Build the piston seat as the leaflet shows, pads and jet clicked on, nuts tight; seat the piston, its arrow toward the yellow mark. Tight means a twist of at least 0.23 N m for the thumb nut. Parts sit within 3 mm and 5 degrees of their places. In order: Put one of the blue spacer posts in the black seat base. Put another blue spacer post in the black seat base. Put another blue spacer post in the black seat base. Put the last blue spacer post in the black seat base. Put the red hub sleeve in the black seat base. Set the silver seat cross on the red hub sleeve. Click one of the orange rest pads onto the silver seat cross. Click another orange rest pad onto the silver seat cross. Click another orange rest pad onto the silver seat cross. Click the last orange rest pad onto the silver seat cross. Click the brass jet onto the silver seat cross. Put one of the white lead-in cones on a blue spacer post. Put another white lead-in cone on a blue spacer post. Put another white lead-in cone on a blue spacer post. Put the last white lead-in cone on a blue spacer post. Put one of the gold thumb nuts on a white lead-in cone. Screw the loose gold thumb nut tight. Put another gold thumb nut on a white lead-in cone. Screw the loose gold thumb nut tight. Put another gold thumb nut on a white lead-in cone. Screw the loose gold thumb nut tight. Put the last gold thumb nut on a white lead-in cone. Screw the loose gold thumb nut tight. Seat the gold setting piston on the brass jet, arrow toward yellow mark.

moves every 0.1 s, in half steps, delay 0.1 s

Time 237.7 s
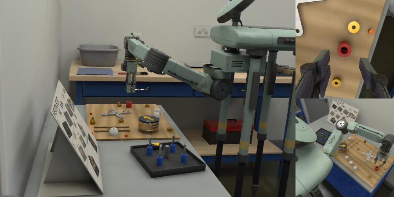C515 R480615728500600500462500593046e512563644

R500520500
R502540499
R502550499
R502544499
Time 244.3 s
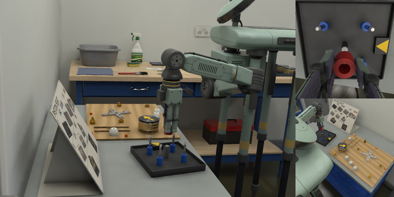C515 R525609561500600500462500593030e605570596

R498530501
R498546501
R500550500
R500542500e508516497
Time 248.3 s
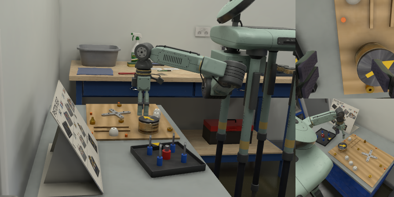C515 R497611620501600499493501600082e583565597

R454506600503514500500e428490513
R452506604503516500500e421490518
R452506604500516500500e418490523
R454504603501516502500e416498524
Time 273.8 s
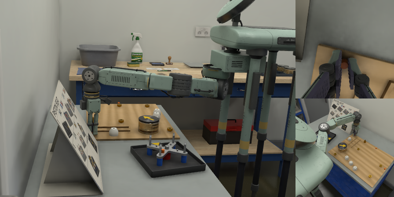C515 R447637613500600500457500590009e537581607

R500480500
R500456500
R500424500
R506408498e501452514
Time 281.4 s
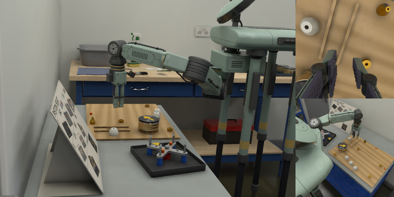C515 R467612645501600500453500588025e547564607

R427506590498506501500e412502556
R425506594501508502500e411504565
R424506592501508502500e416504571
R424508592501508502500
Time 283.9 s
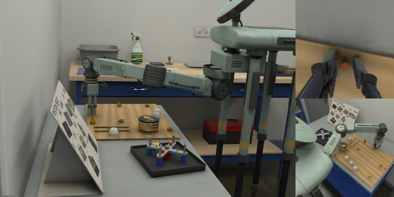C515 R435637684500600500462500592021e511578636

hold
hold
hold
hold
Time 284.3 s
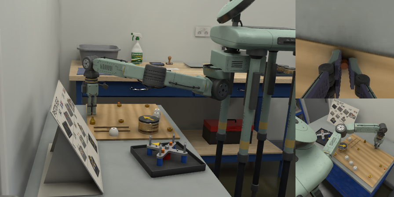C515 R435637684500600500462500592010e511578636

hold
R500478500e501486504
R500454500e503472508
R500422500e505458514
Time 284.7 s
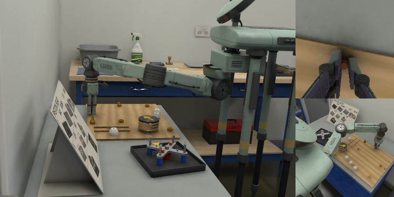C515 R434633684500600500462500592010e511576636

R504408495
R515410477500502500500
R530430456
R545460430499504498500e548476443
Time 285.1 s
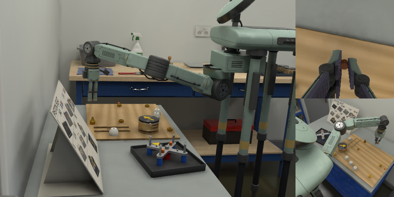C515 R438615680499600500463500593010e515568635

R557482412500508497500e562484425
R564496401500508497500e572492418
R566500397500508497500e576500420
R568502399499508498500e582500426
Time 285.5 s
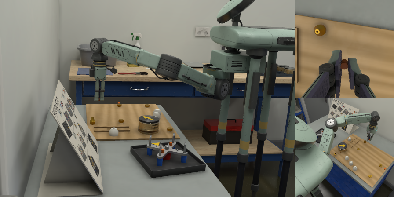C515 R450613661499600500468500595010e529566619

R566502400499508498500e582502433
R565500403500506497500e581504441
R568502399500506497500e583508444
R568502399502508499500e585508450
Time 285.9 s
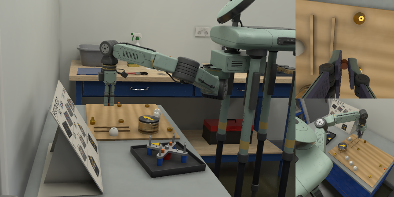C515 R462613643500600500472500596010e542566609

R566502400500508500500e584510456
R564500401499506498500e582510463
R566500400499506498500e581510468
R565500403499508498500e577512474
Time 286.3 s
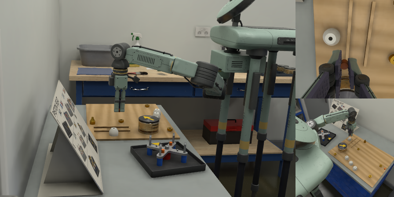C515 R478613620500600500477500597010e564568598

R564502404500508500500e575514478
R564502401500506500500e576514482
R566500400499506498500e569514487
R564500401499506498500e563512491
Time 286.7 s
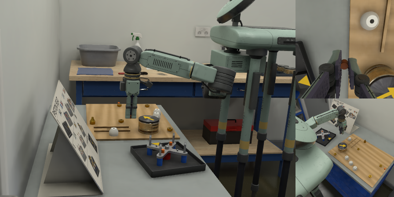C515 R491613601500600500482500598010e580572594

R564500401499508498500e562510494
R564502401500508500500e558514495
R565500403500508500500e552512497
R563502407499506498500e544510500
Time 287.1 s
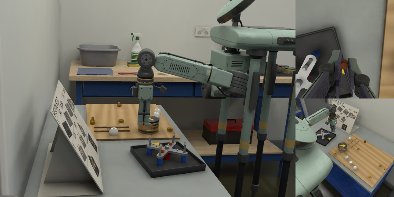C515 R505613581500600501488499599010e592574593

R559500410499506498500e538506502
R544500431
R532500452
R515502477497502500500
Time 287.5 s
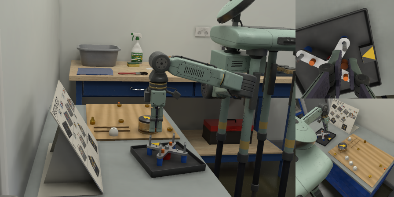C515 R514613567500600501491499600010e597575594

R506500491
hold
hold
R498520501
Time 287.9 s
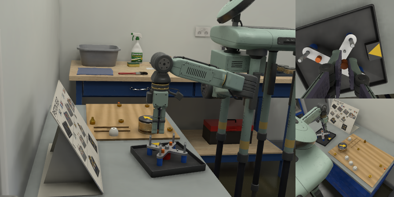C515 R516614565500600500492500600009e598576594

R498542501
R498554501e509524496
R498550501e508520497
R501538502
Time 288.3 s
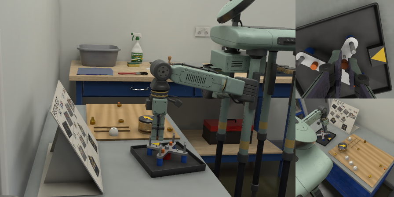C515 R515622565500600500492500600009e599579593

R500528500
R502522499
R500520500
hold
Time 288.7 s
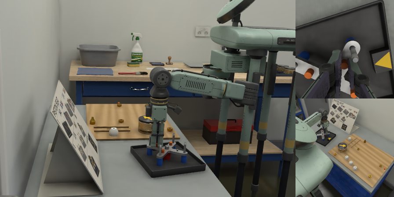C515 R515627565500600499492501600009e600583592

R500512500
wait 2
R500506500
R500502500
R500496500
R500492500
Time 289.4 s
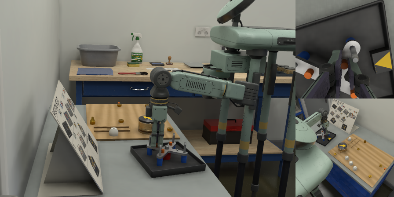C515 R515627565500600500491500600009e600583592

R500490500
R500494500
hold
hold
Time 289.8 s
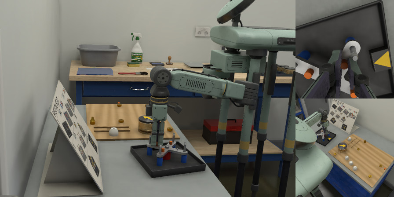C515 R515626565500600500492500600009e600582593

R500504500
R500506500500500500515
hold
R500502500
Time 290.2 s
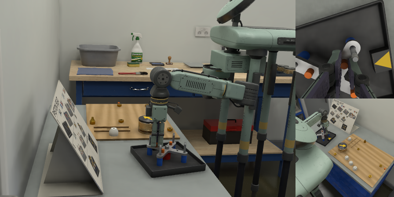C515 R515627565500600500491500600015e600583592

hold
hold
R500500500
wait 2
R500480500
R500458500e496470505
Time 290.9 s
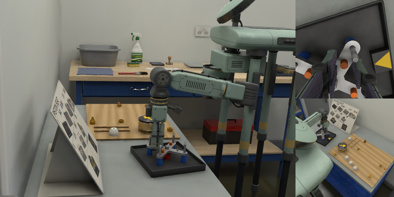C515 R515627565500600500492500600024e600583592

R498430501
R497418507500500500503
R494428522500502500500
R488452538500506500500
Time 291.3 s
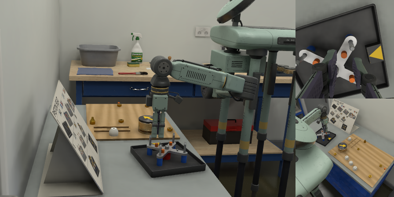C515 R515615566500600500491500600025e598576594

R482478560500514500500e495484504
R479494577502520499500e497492502
R475502595502524499500e490498500
R471504603500526500500e484498499
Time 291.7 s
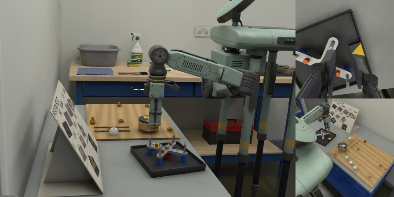C515 R512608577500600500500500600028e597573594

R469504607500526500500e477496499
R468504610503524500500e470496500
R470504608503524500500e463496500
R470504608502524499500e458494501
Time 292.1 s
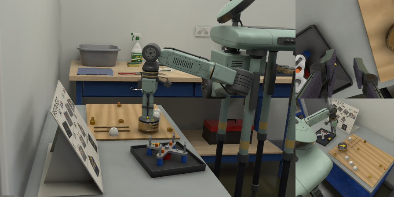C515 R506609598500600499518501598028e593572594

R470504611500526500500e450494502
R470506611503526500500e444496504
R470506608503524500500e440494506
R468504610502524499500e431490511
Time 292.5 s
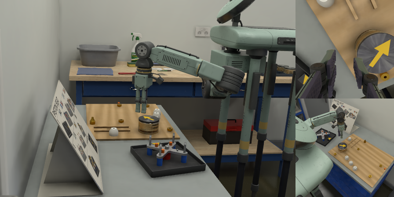C515 R498610624500600500537500593028e579570595

R470504608500524500500e429488515
R470504608501526502500e427490519
R471504610501526502500e423490524
R470504611503526500500e415492530
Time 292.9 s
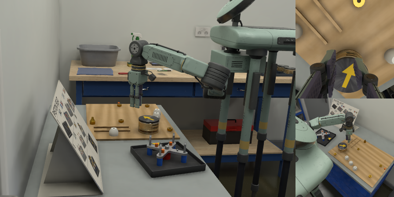C515 R493611643500600499551501586028e568568597

R469506607502524499500e416490534
R469504607500524500500e415490540
R468504610501524502500e415490547
R470504608501524502500e417492553
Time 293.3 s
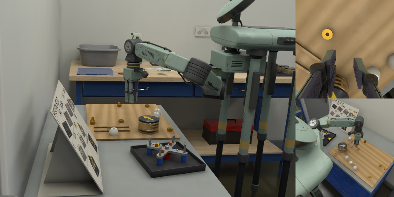C515 R486612665501600499565500576028e550566605

R470506608503526500500e416494561
R470504611501526502500e418496564
R470504608501524502500e422500569
R470504608501524502500e426498576
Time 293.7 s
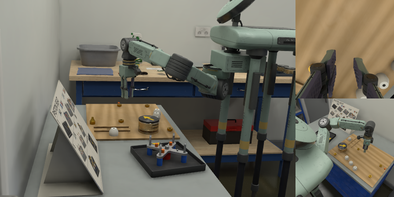C515 R480613688501600500578500563028e533564616

R470504608500526500500e430500581
R470504608501526502500e435502584
R470504608501524502500e439506589
R469506607501524502500e445508592
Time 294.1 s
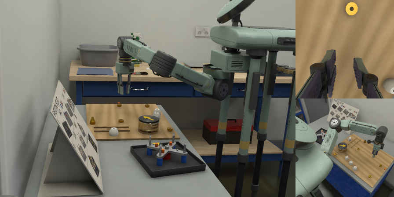C515 R473614713500600499589500546028e515564638

R470506606501524502500e451508592
R473504596501522502500e461508585
R478502575501518502500e472508570
R484502549501512502500e484506546
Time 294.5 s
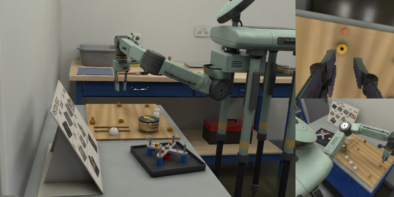C515 R467614731500600499595500533028e508566652

R492502523
hold
hold
hold
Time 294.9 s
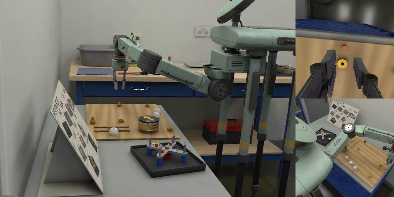C515 R465615738500600500596500527028e505566659

hold
R499514498
R499530498
R499550498
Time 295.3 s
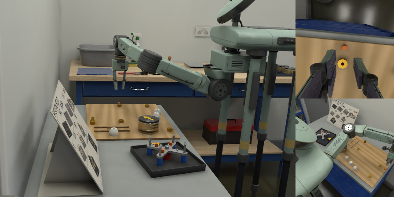C515 R465616738500600500596500527028e505567658

R500558500e494524492
R502552499e495520494
R502536499e496514495
R500518500e498508497
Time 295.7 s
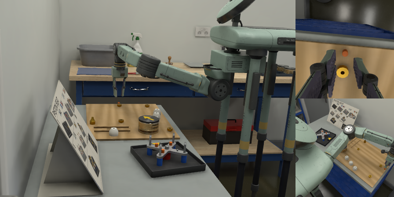C515 R465627738500600500596500527028e504572656

hold
R501502502
hold
R500504500
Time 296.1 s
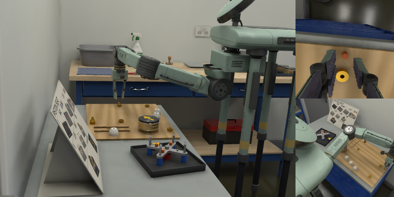C515 R465629738500600500596500528028e504573656

R500518500
R500536500
R502540499
R502532499
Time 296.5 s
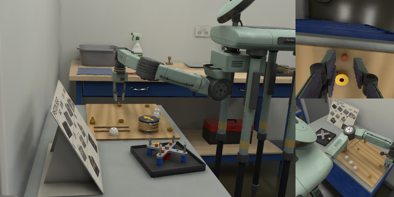C515 R465633738500600500596500528028e503576656

R500518500
hold
hold
R500500500500500500473
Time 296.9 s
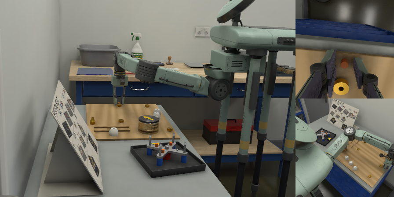C515 R465637738500600500596500528028e503577656

hold
hold
hold
hold
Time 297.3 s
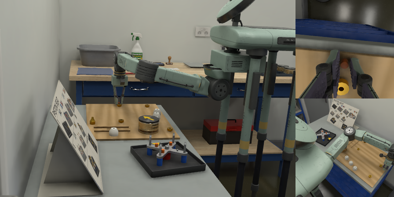C515 R465637738500600500596500528012e503577656

hold
hold
hold
R500478500e504484502
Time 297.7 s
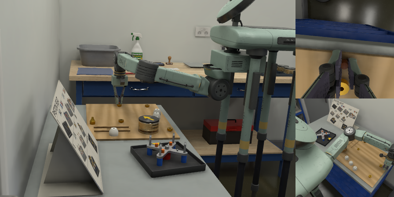C515 R465637738500600500596500528009e503577656

R500454500e507474503
R502422499e511460505
R503406493e514456502
R510410473e518460484
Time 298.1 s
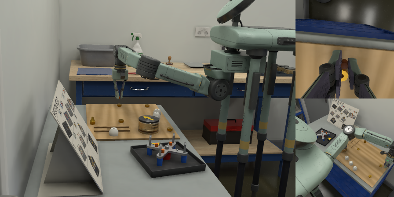C515 R466623737500600500596500527009e505570656

R518428450499496498500e527466458
R528460420499492498500e536476427
R536484400499488498500e545490405
R541496386500486500500e555496396
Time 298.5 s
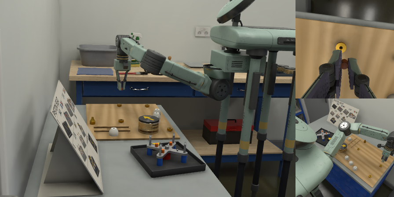C515 R470613726499600500595501531009e509565649

R543500385500486497500e562500398
R543502385500488497500e567502402
R542502388499488498500e572506408
R542502388499488498500e576508415
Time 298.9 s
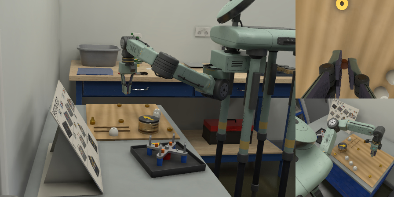C515 R480613700499600500591501541009e526565623

R540502389499488498500e581510421
R541502386499488498500e588514424
R542502388499488498500e590520430
R542502388499488498500e593520437
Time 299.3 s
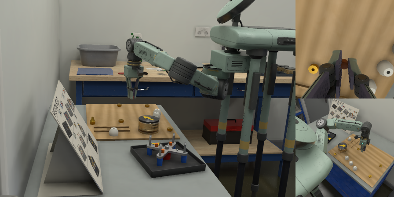C515 R489613677499600500588501548009e544568607

R541502386499488498500e596524442
R541500386499488498500e596522452
R540500389499488498500e599518460
R540500389499488498500e610490474
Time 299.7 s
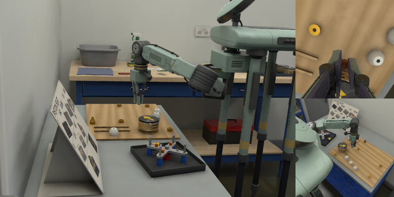C515 R497613655500600500583500555009e564573597

R543502385499488498500e612492480
R542500388500488500500e598508485
R540502389500488500500e597500494
R540502389499488498500e594486503
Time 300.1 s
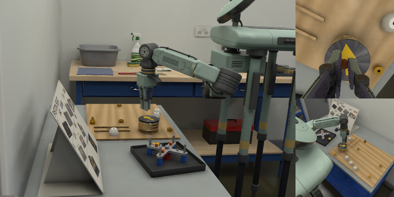C515 R505613634500600501579500562009e581573594

R540500389499488498500e585494505
R540500389498488501500e571512503
R540500389498488501500e561518503
R542500388497488500500e557496510
